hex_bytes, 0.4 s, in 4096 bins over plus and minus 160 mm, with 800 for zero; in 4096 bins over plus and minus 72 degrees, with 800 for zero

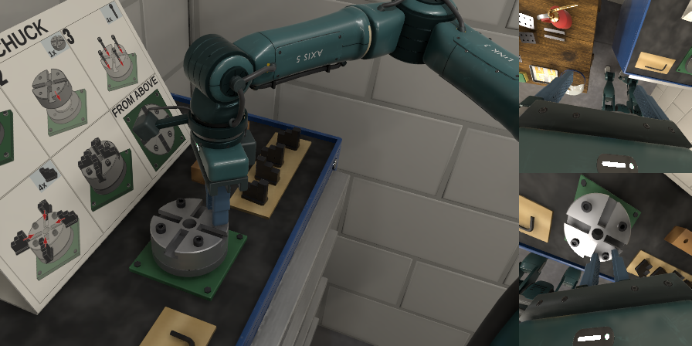R -30 474 510, 0 100 0, -31 0 95, 22. L -169 266 88, 0 100 0, 38 0 92, 110. Base. Camera 552, 4 63 78, 100 -6 0

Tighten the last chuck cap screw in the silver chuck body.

8017FD8048008017FBFEE800800800800800800000800800800
